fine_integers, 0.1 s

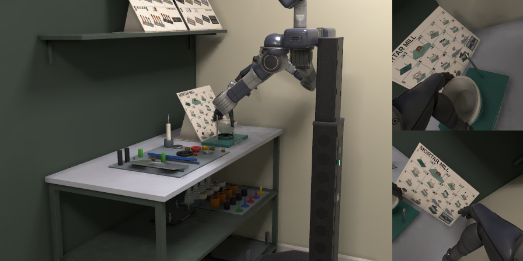R 457 -398 275, 0 0 -100, 100 -1 0, 96, tips 15 -12 123, 21 106 124, 4 106 125, -13 107 122, -28 104 102. L 468 -134 103, -1 0 -100, -83 55 1, 96, tips 16 15 121, 22 -115 118, 4 -110 124, -12 -108 121, -28 -104 102. Base. Camera -676 2457 644, 45 -87 -20, -89 -45 -1
45706,-39792,27520,22276,22111,10,9600,1495,-1203,12306,2110,10566,12424,396,10634,12532,-1254,10670,12162,-2815,10437,10222,46803,-13377,10270,14762,-27572,-72,9600,1641,1521,12121,2164,-11496,11829,422,-11046,12420,-1200,-10751,12141,-2818,-10429,10227,0,0,0

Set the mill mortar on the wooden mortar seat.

45690,-39777,27526,22291,22072,16,9600,1492,-1200,12307,2112,10562,12425,393,10631,12533,-1256,10666,12164,-2816,10434,10224,46829,-13295,10098,14802,-27645,-91,9547,1269,-98,12316,1971,-9517,12425,567,-9199,12612,-1100,-10063,12334,-2819,-10440,10232,4,1,0
